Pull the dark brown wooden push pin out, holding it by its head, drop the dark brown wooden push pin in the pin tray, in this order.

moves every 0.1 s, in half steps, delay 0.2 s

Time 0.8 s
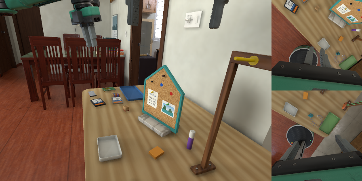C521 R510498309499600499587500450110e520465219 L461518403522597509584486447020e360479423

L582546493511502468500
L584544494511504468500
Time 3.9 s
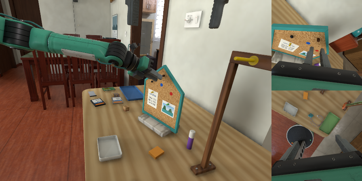C521 R510498309499600499587500450110e520465219 L528547410582548530554450432020e390508399

L515498513
L511496509
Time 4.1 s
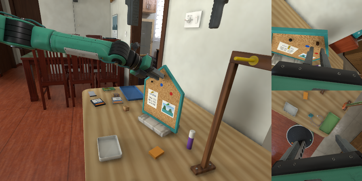C521 R510498309499600500587500450110e520465219 L530546412582548530554450432020e393507398

L507496507
hold
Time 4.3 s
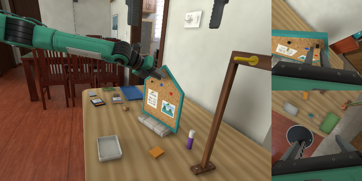C521 R510498309499600500587500450110e520465219 L532546413582548530554450432020e394506396

L500496500
hold
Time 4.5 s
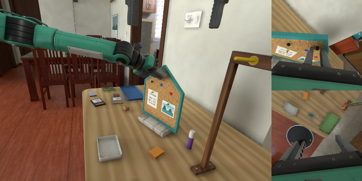C521 R510498309499600499587500450110e520465219 L533546414582548530554450432020e395506396

hold
L494498500
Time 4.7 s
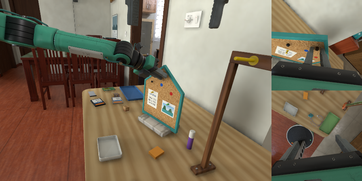C521 R510498309499600499587500450110e520465219 L533546414582548530554450432020e395506395

L494498500500500500480
hold
hold
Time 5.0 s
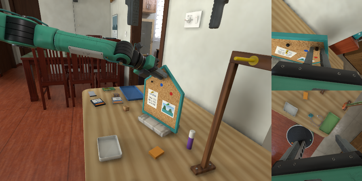C521 R510498309499600500587500450110e520465219 L533546414582548530554450432020e395506396

hold
hold
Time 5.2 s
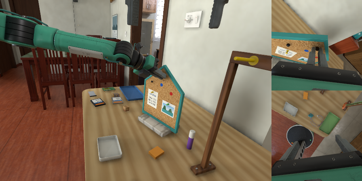C521 R510498309499600500587500450110e520465219 L533546414582549530554450432008e395506395

L494498497
L492498494
L488498492
L485496489
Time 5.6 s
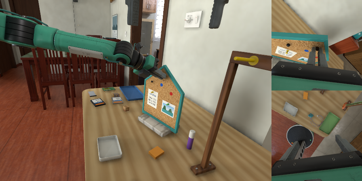C521 R510499309499600500587500450110e520465219 L533546414582548530554450432008e395506396

L481498485
L478498485
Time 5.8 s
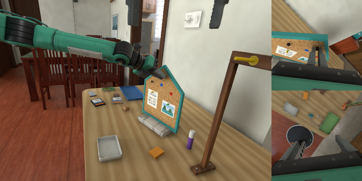C521 R510499309499600499587500450110e520465219 L532546413582548530554450432008e394507397

L477498483
L477498483
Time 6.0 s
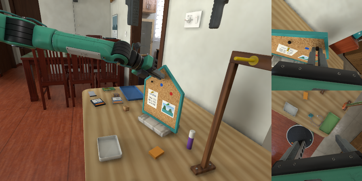C521 R510498309499600500587500450110e520465219 L530546412582548530554450432008e392508398

L479498486
L484496488
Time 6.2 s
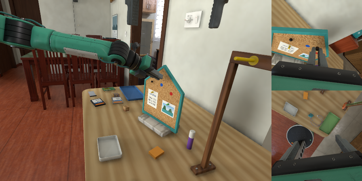C521 R510498309499600500587500450110e520465219 L528546410582548530554450432008e390509400

hold
L494498497
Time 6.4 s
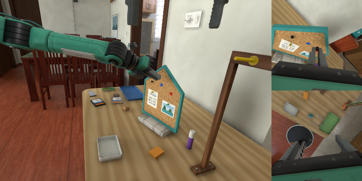C521 R510498309499600500587500450110e520465219 L526546409582548530554450432008e388509401

hold
hold
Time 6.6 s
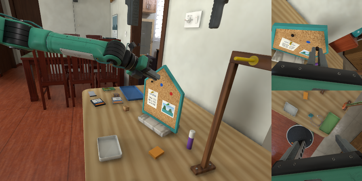C521 R510498309499600500587500450110e520465219 L525546408582549530554450432008e388509401

L489498494499500501500
L478502485498500504500
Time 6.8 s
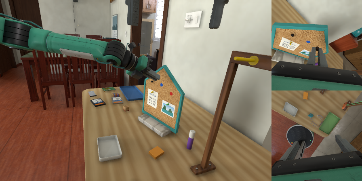C521 R510498309499600500587500450110e520465219 L525546408582549530554450432008e388509401

L462512470498500507500e481516509
L447524459497500511500
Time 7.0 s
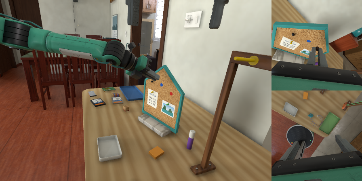C521 R510498309499600500587500450110e520465219 L523547407581550529555450433008e387509402

L437538452494500517500
L432550446492500521500
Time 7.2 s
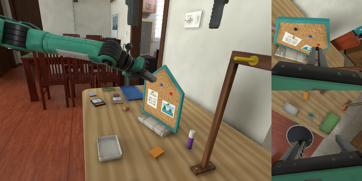C521 R510498309499600499587500450110e520465219 L518549402579553529557452433008e383512404

L432558443490500525500
L432560446490500528500
